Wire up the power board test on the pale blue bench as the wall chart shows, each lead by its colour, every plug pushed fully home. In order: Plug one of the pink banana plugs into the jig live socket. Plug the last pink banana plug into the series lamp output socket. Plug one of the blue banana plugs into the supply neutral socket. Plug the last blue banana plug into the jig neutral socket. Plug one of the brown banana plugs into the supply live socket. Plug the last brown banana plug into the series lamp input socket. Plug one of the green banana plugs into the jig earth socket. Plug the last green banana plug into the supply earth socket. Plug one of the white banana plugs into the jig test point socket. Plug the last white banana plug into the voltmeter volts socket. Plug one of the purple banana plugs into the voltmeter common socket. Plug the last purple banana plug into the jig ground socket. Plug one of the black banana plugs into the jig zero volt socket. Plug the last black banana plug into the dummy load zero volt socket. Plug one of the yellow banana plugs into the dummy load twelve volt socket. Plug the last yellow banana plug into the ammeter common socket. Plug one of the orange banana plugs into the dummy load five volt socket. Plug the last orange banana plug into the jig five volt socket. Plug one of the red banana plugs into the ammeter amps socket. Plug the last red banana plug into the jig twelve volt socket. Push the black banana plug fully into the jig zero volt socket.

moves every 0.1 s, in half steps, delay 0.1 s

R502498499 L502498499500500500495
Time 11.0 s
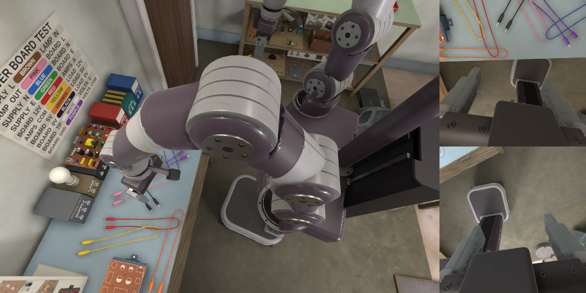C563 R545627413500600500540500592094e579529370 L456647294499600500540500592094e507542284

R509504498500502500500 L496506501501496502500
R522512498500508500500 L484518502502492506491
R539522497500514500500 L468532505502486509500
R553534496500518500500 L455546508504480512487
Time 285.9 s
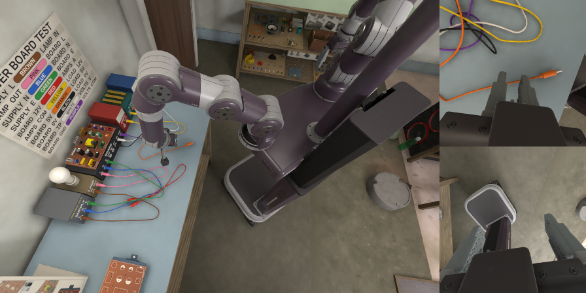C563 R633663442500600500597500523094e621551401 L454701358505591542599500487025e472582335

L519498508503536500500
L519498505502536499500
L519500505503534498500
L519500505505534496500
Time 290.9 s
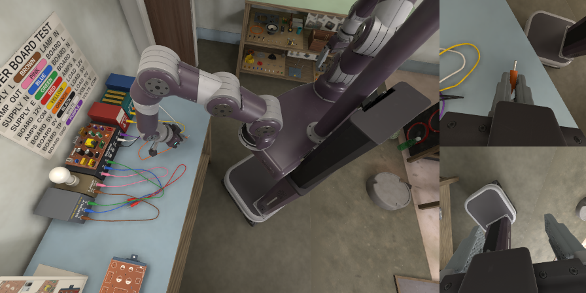C563 R633663442500600500597500523094e621551401 L468697359536587534568500427011e472582340

L491474495500464500500
L488478494500466500500
L485480494500464500500
L482484494500464500500
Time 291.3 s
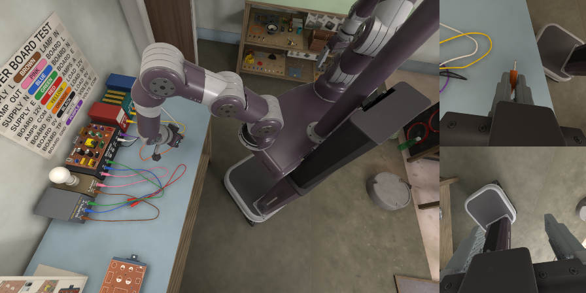C563 R633663442500600500597500523094e621551401 L465692358525587543586500449011e475577335

L479486493500464500500
L477488493500466500500
L475490494500466500500
L472492494500464500500
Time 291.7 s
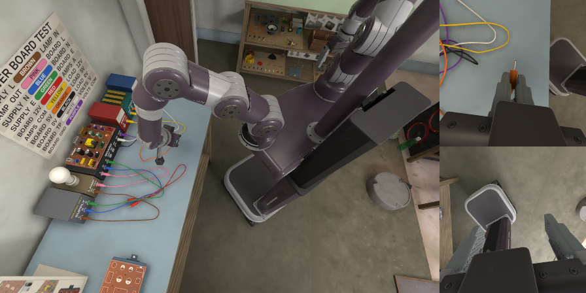C563 R633663442500600500597500523094e621551401 L459689357514587548596500474011e477575332

L471492492501464502500
L471494492501464502500
L471496492500464500500
L470498491500464500500
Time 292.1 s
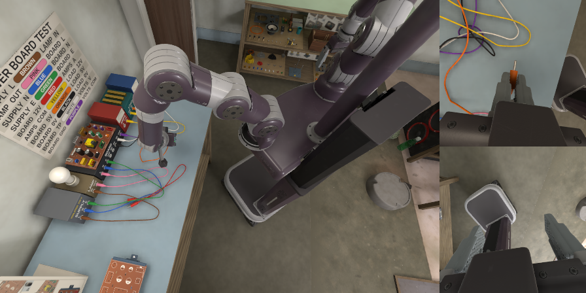C563 R633663442500600500597500523094e621551401 L452689355500586550600499501011e478574330

L467498490498464501500
L467498490498464501500
L465498492500466500500
L464500490500466500500
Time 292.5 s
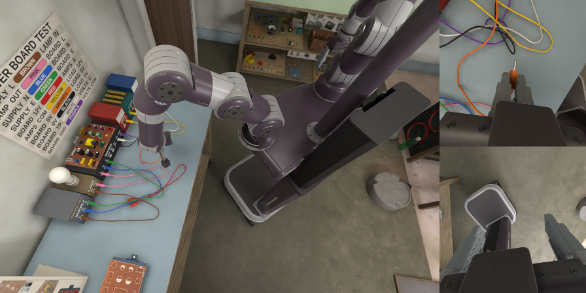C563 R633663442500600500597500523094e621551401 L444689353486587548596499529011e478574330

L464502490498464501500
L464502490498464501500
L464502490501464502500
L464502490501464502500
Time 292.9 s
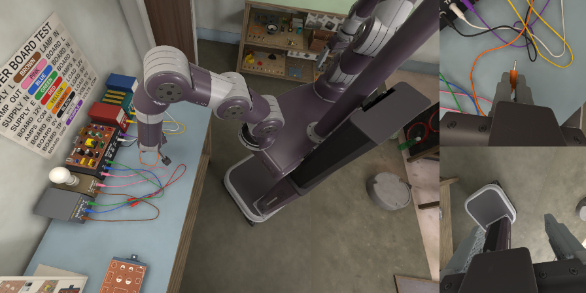C563 R633663442500600500597500523094e621551401 L436689350474586543584499554011e477575330

L463502489498464501500
L461504490498464501500
L460506491500466500500
L457506491500466500500
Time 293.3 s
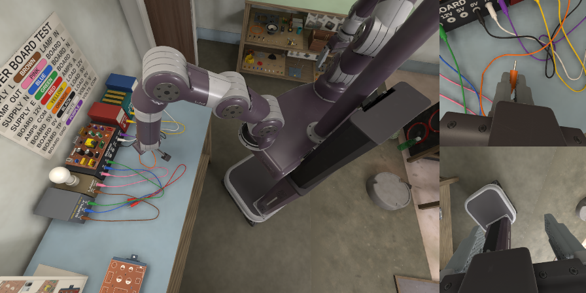C563 R633663442500600500597500523094e621551401 L427691348463587534567499574011e476577332

L457508491498464501500
L453512492498464501500
L447516494498464501500
L439522497498464501500
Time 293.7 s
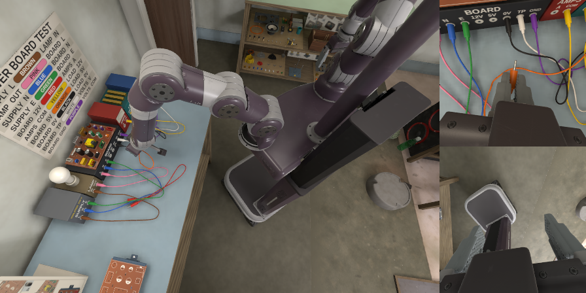C563 R633663442500600500597500523094e621551401 L416694346456587523544499590011e472582336

L435530498498464501500
L434536501498470501500
L440540502498476501500
L456536502500486503500
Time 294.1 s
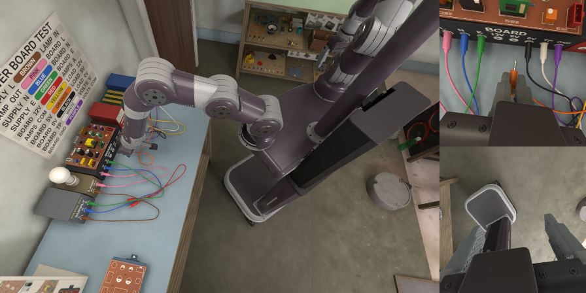C563 R633663442500600500597500523094e621551401 L403703346452587511522500598011e466593340

L473526501
L486510501
hold
L503498500500500500500
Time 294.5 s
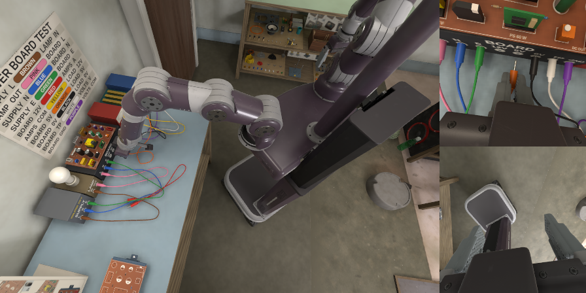C563 R633663442500600500597500523094e621551401 L398707347451586510520500598011e464598341

L503498500
hold
hold
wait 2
L503496500
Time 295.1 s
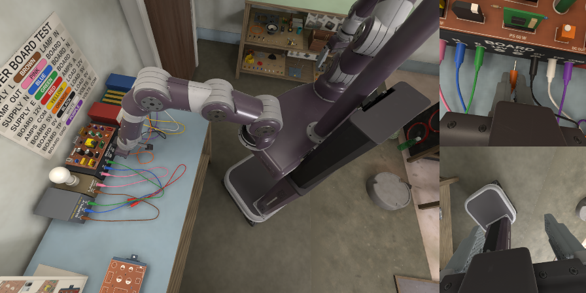C563 R633663442500600500597500523094e621551401 L399707347451587510520500598011e464598341

hold
L503496500
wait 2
L503498500
L501498502
L498498504
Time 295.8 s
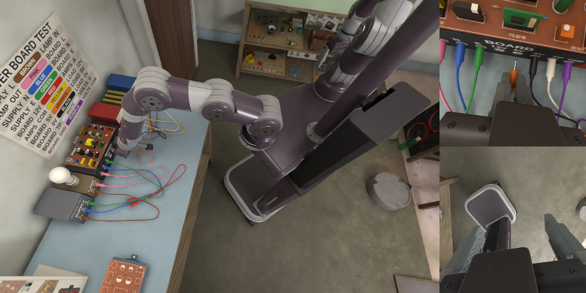C563 R633663442500600500597500523094e621551401 L399707347451587510520500598011e464598341

L494498505
L490496503
L490496503
L488496502
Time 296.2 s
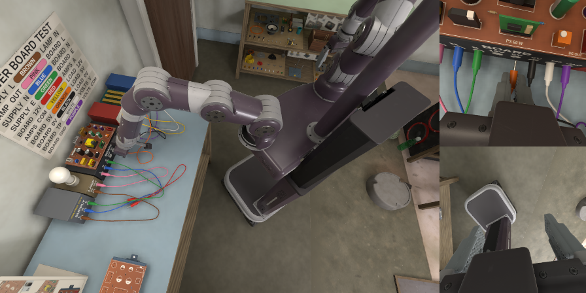C563 R633663442500600500597500523094e621551401 L397707348451587510520500598011e463599342

L488496502
L490496503
L488496504
L485496504
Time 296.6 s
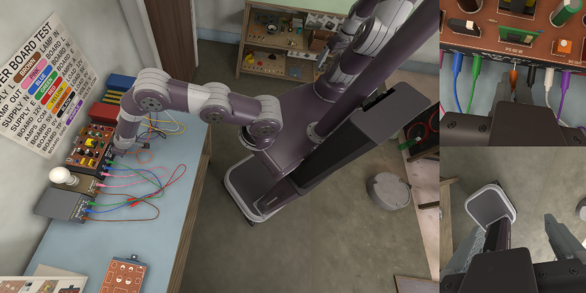C563 R633663442500600500597500523094e621551401 L395707348451587510519500598011e463600342

L485496504
L485496504
L484494505501500502500
L481494505
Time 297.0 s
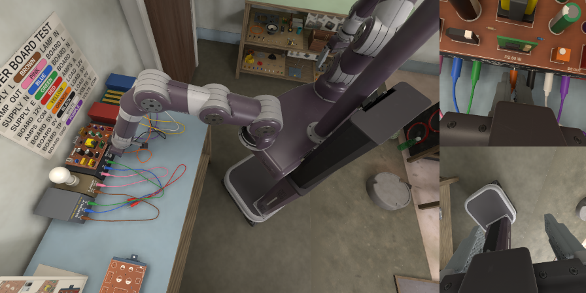C563 R634663442500600500597500523094e621551401 L393707348452587510519499598011e463601342

L480496503
L487496503
L496494501
L498496501
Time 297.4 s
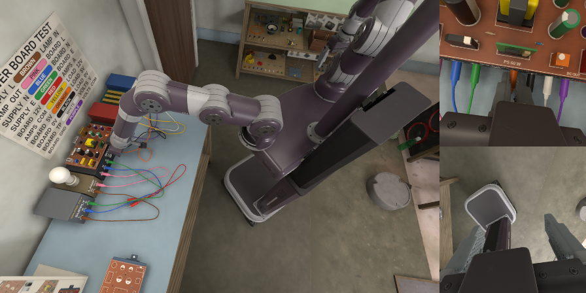C563 R633663442500600500597500523094e621551401 L392707348452587510519499598011e462601342

hold
hold
hold
hold
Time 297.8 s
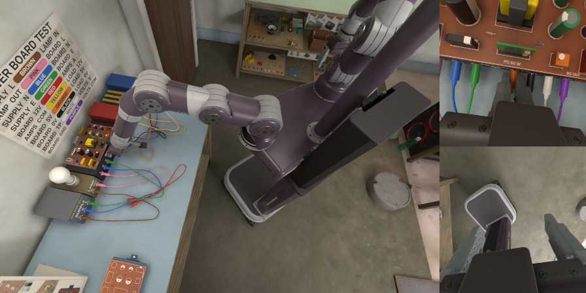C563 R633663442500600500597500523094e621551401 L392707348452587510519499598011e462601342

hold
L500496500501500502514
L503494500501500502508
L510482500
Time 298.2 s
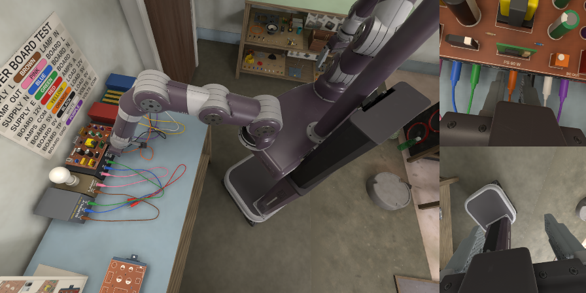C563 R633663442500600500597500523094e621551401 L392707349451587511519499598018e462601342

L519464498
L540458489499490498500
L558462482499478496500
L565480479498474494500
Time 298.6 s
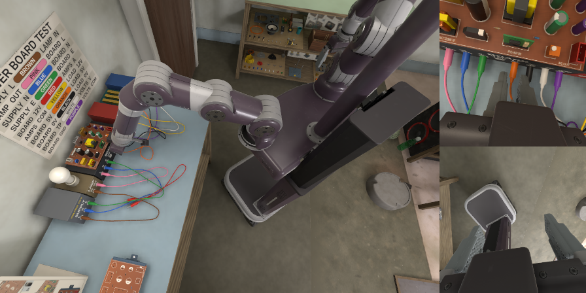C563 R633663442500600500597500523094e620552400 L401698346452588505509499600019e467591342

L566496481498472494500
Re511472530 L568500479501470494500e565502505
L575502479501468494500
L592506478501462492500
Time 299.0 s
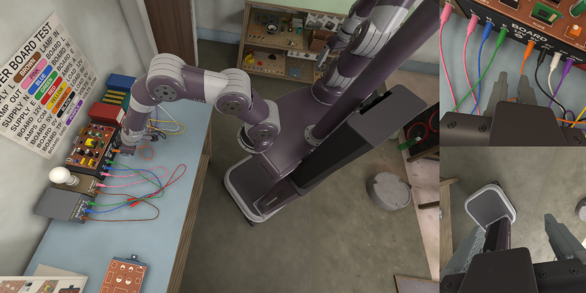C563 R633662442500600500597500523094e621551402 L411698342455589496490499600019e479590343

L590504475500462490500
L579502473500462490500
L574502474503462490500
L575502476503464490500
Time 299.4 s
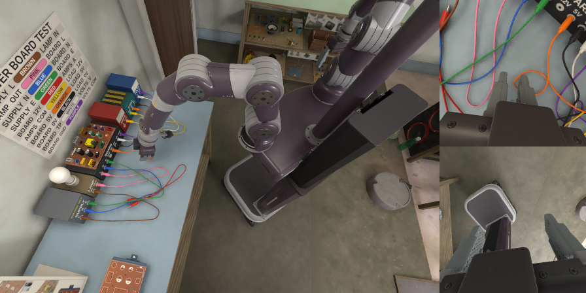C563 R633663442500600500597500523094e621551402 L431698336465592485459499591019e492590343

L575500476503464490500
L575500476504464492500
L577502478504464492500
L577506478504462492500e523486497
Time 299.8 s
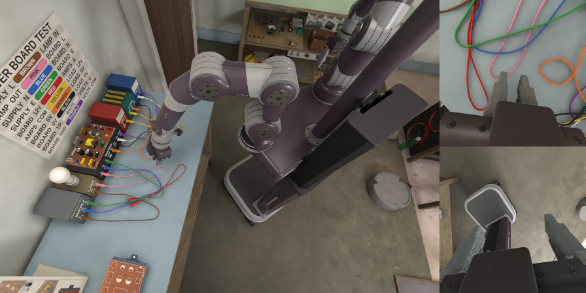C563 R634663442500600500597500523094e621551402 L446699331473594480439499579019e500587342

L577508478504462492500e516486495
L572510478505464493500e512486493
L569512481503468495500e507488492
L559512484503474495500e504492492
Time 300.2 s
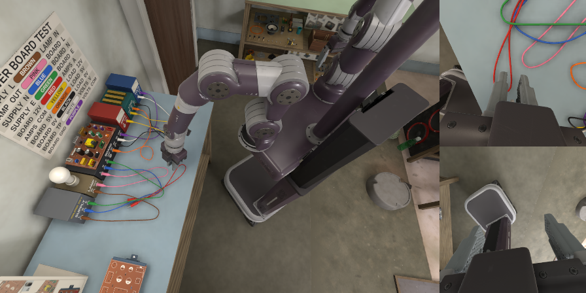C563 R634663442500600500597500523094e621549404 L463701326484596478419500558019e504584340

L540508489503482498500e502496493
L525506493502490499500
hold
L503500500499498498500
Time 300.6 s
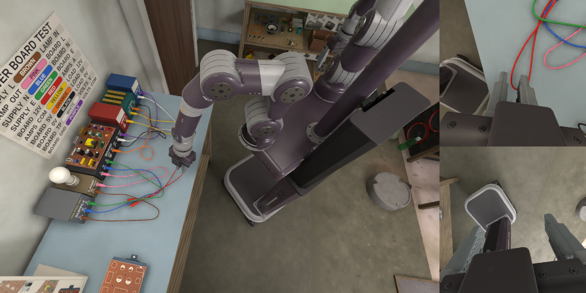C563 R634663442500600500597500523094e622549405 L467702325486597478415500553019e505584339

hold
L500498500500500500500
L500506500
L498520501500498500500
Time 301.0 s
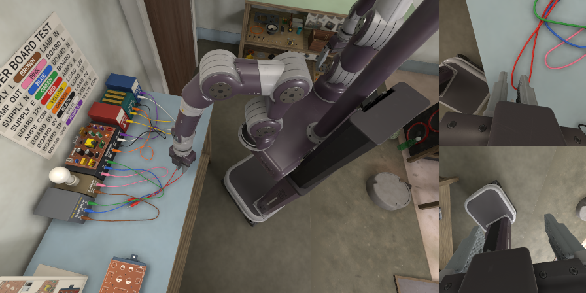C563 R634663442500600500597500523094e622549405 L467703325486597478415500552019e504584340

L497530502500496500500
L498536501500496500500e480530501
L498536501e476528499
Re499500496 L498532501e484526500
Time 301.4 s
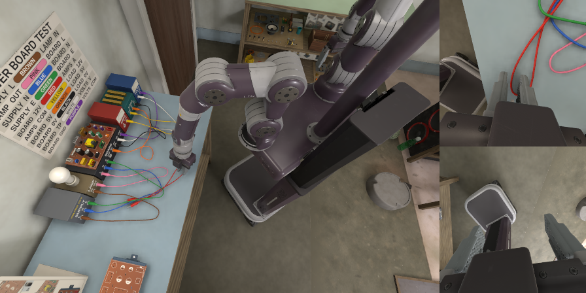C563 R633663442500600500597500523094e622549404 L467712326488597478413500550019e500591340

L501524502e490522500
L503514500e493512501
L500506500
hold
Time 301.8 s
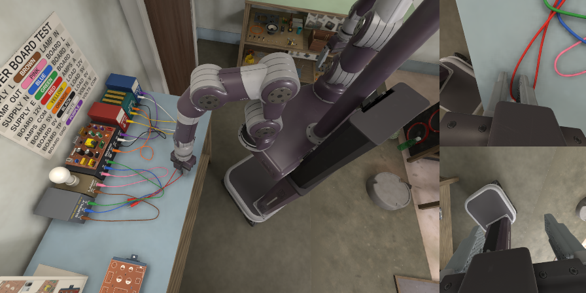C563 R634663442500600500597500523094e622549404 L467715326487597478413500550019e498594340

hold
L500498500500500500481
hold
hold
hold
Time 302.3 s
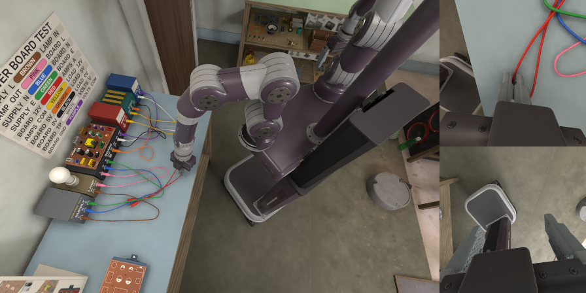C563 R634663442500600500597500523094e622549404 L467715326487597478413500550002e498594340

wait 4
L500500500
hold
hold
L514498512
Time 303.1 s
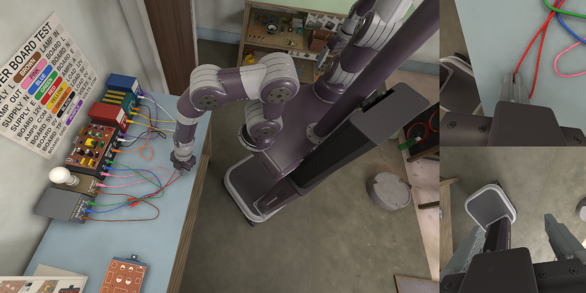C563 R634663442500600500597500523094e622549404 L467715326487597478413500550002e498594340

L527496524500498500500e515494516
L537494534501496502500e520490522
L545494541501494502500e521488527
Re500496503 L548494541500494500500e515488529
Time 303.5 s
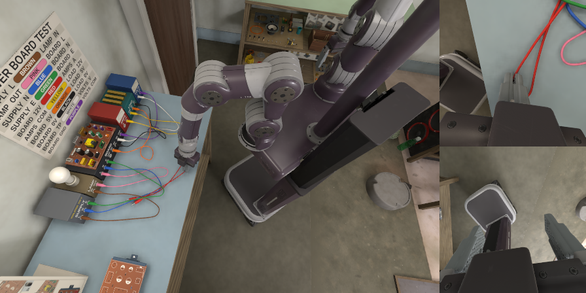C563 R634663442500600500597500523094e622548405 L474714333487596477412499548002e503592344

Re499500498 L548494541e511488530
Re500504497 L548494544502496499500e512488531
L548494544502494499500e518488532
Re500498500 L546494542502494499500e520490532
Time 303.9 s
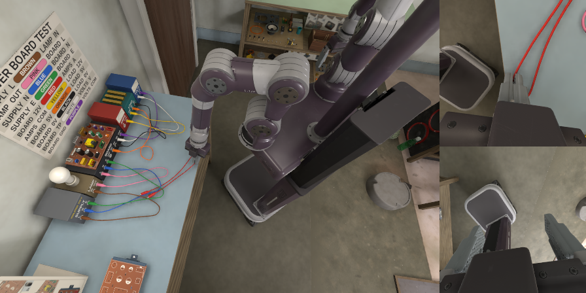C563 R634663442500600500597500523094e622548405 L484713341488596477411500545002e507589352

Re500502500 L546494542502494499500e520492532
L542496546502494499500
L531496552502496499500
L516498559502496499500
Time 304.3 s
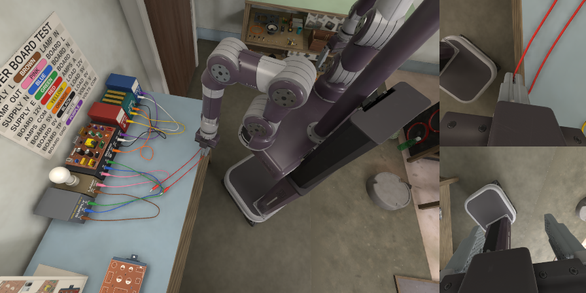C563 R634663442500600500597500523094e622548405 L494712353489596476409499541002e511588360

L500500561502496499500
L491502563500496497500e492506545
L490502564e497506538
L491500563502498499500e499506537
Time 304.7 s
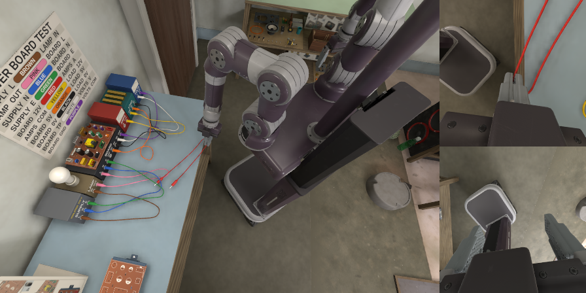C563 R634663442500600500597500523094e622549405 L493712365490596475408500538002e510589370

L491500563503496500500
L491500563
L490500564502498499500
L490500561502496499500
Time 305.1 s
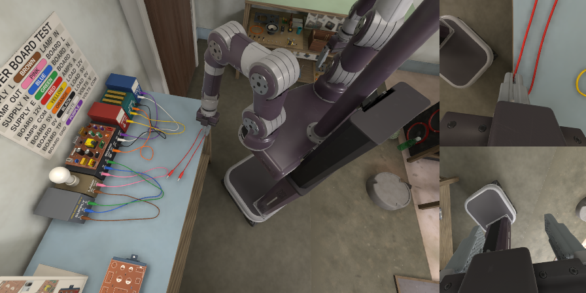C563 R634663442500600500597500523094e622549405 L491712379490596476407500537002e510590379

L490500561
L490500561500498500500
L490500561500496500500
L490500561
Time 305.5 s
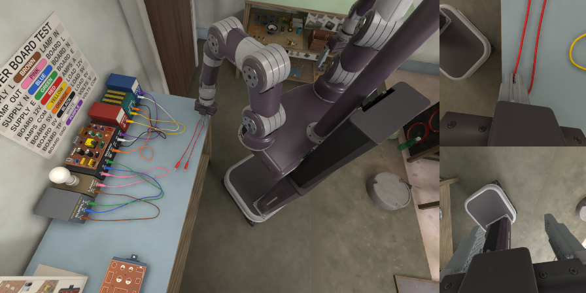C563 R634663442500600500597500523094e622549405 L489712393491596475406501534002e509593386

L491500563503498500500
L490500561503498500500
L492500557500496500500
L494500548
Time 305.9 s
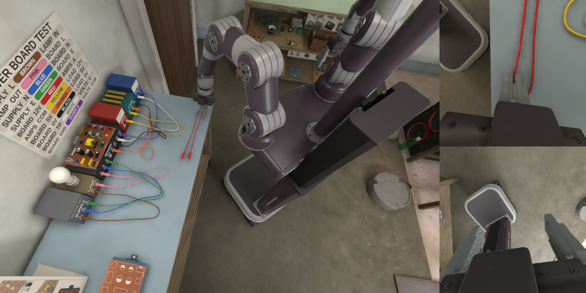C563 R634663442500600500597500523094e622549405 L487713409492596475405501532002e509597393

L495498535
L495498517503500500500
hold
hold
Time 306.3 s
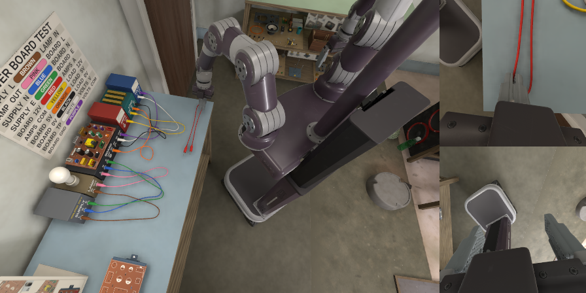C563 R634663443500600500597500523094e622549405 L486713414492597475405500531002e509599395

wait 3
L500498497
hold
hold
L500498497500500500517
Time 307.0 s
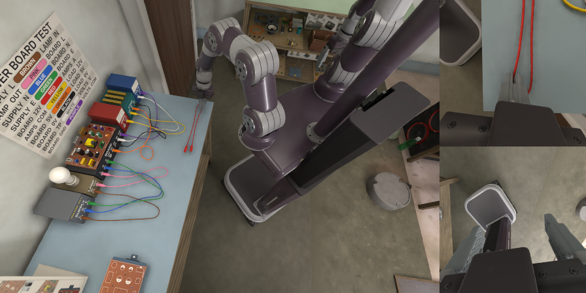C563 R634663442500600500597500523094e622549405 L486712413492597476405500531002e509599395

hold
hold
hold
L500496500
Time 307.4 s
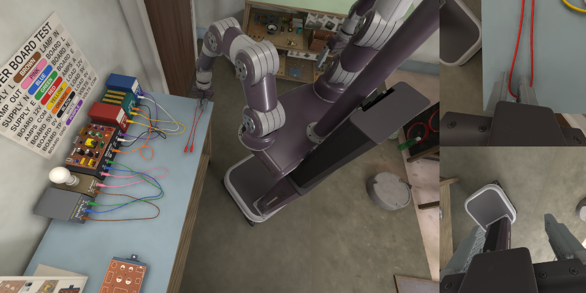C563 R634663443500600500597500523094e622549405 L486712413492597475405500531019e509599395

L502482506
L504464505
L499456476496496501500
L491458443491492502504
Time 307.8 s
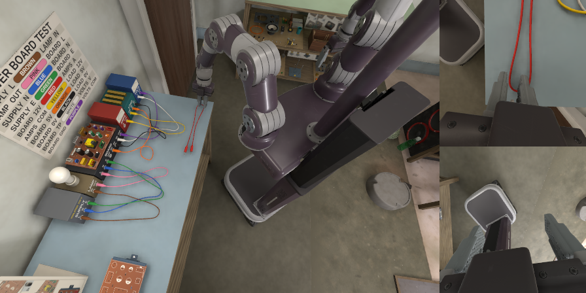C563 R634663443500600500597500523094e622549405 L486705411492596473404500529019e510594393

L484470416488490504500
L479482397485490504500
L477488388485490504500
L479490387485490504500
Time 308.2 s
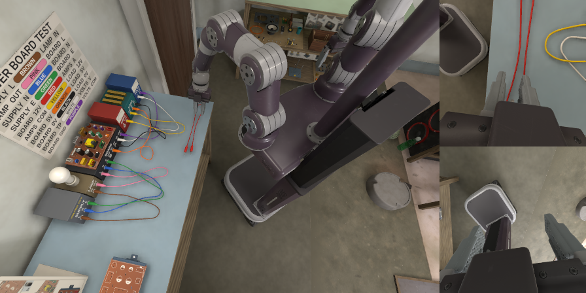C563 R634663442500600500597500523094e622549405 L481701389492593464402500522023e508588384

L480490388484488502500
L480494388484488502500
L480504398485490504500
L483510411487492503500
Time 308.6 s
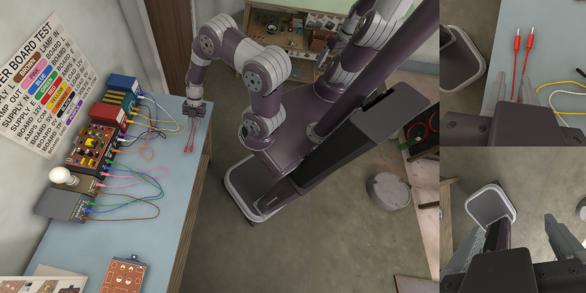C563 R634663442500600500597500523094e622549405 L477701366494589455401500513023e503587374

L489512435488494502500
L495512458491496502500
L498506478
hold
